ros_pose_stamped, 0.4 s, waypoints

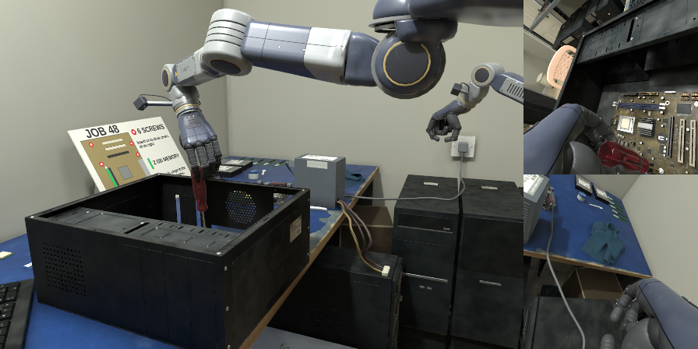R 523 -340 192, 0 0 -100, 99 17 0, 8, tips 18 31 106, 18 63 108, 7 43 74, -10 40 66, -22 39 60. L 483 456 189, 9 -15 -98, 99 -6 10, 22, tips 14 -30 124, 20 -69 125, 3 -65 125, -13 -62 121, -28 -65 109. Base. Camera -439 681 411, 90 -38 -24, -39 -92 -2
right_pose: {position: {x: 0.5234, y: -0.3400, z: 0.1923}, orientation: {x: -0.644, y: -0.765, z: 0.001, w: 0.001}}
right_gripper: {position: 0.0076}
right_thumb: {thumb_x: 0.0179, thumb_y: 0.0306, thumb_z: 0.1064}
right_index: {index_x: 0.0179, index_y: 0.0633, index_z: 0.1082}
right_middle: {middle_x: 0.0066, middle_y: 0.0431, middle_z: 0.0735}
right_ring: {ring_x: -0.0102, ring_y: 0.0401, ring_z: 0.0656}
right_little: {little_x: -0.0217, little_y: 0.0389, little_z: 0.0597}
left_pose: {position: {x: 0.4834, y: 0.4561, z: 0.1890}, orientation: {x: 0.728, y: 0.680, z: -0.019, w: 0.085}}
left_gripper: {position: 0.0223}
left_thumb: {thumb_x: 0.0142, thumb_y: -0.0295, thumb_z: 0.1240}
left_index: {index_x: 0.0204, index_y: -0.0686, index_z: 0.1247}
left_middle: {middle_x: 0.0028, middle_y: -0.0651, middle_z: 0.1250}
left_ring: {ring_x: -0.0129, ring_y: -0.0622, ring_z: 0.1214}
left_little: {little_x: -0.0279, little_y: -0.0650, little_z: 0.1089}
base: {forward: 0.0000, left: 0.0000, turn_left: 0.000}

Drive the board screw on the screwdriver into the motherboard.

right_pose: {position: {x: 0.5234, y: -0.3403, z: 0.1921}, orientation: {x: -0.644, y: -0.765, z: 0.001, w: 0.001}}
right_gripper: {position: 0.0085}
right_thumb: {thumb_x: 0.0180, thumb_y: 0.0305, thumb_z: 0.1064}
right_index: {index_x: 0.0170, index_y: 0.0635, index_z: 0.1081}
right_middle: {middle_x: 0.0058, middle_y: 0.0431, middle_z: 0.0734}
right_ring: {ring_x: -0.0103, ring_y: 0.0399, ring_z: 0.0651}
right_little: {little_x: -0.0213, little_y: 0.0388, little_z: 0.0593}
left_pose: {position: {x: 0.4841, y: 0.4568, z: 0.1870}, orientation: {x: 0.728, y: 0.680, z: -0.019, w: 0.086}}
left_gripper: {position: 0.0068}
left_thumb: {thumb_x: 0.0192, thumb_y: -0.0655, thumb_z: 0.1080}
left_index: {index_x: 0.0199, index_y: -0.0411, index_z: 0.1138}
left_middle: {middle_x: 0.0045, middle_y: -0.0545, middle_z: 0.1202}
left_ring: {ring_x: -0.0129, ring_y: -0.0626, ring_z: 0.1214}
left_little: {little_x: -0.0278, little_y: -0.0656, little_z: 0.1089}
base: {forward: 0.0005, left: 0.0005, turn_left: 0.000}
